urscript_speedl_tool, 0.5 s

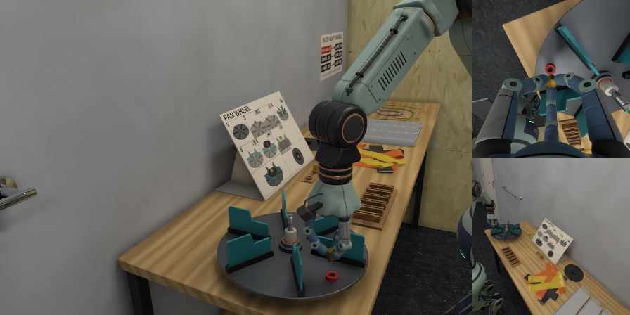R 161 424 625, -1 100 0, -23 -1 97, 12, tips 0 -14 145, 12 7 145, -11 7 146. Base. Camera 529, -2 34 94, 100 6 0

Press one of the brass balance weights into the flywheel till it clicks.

speedl(in_tool([0.000, -0.004, 0.034, 0.00, 0.00, 0.00]), a=5)
rq_move(255)
set_thumb([0.000, -0.013, 0.011])
set_index([0.016, 0.010, 0.016])
set_middle([-0.016, 0.010, 0.018])
set_base([0.000, 0.000, 0.000])
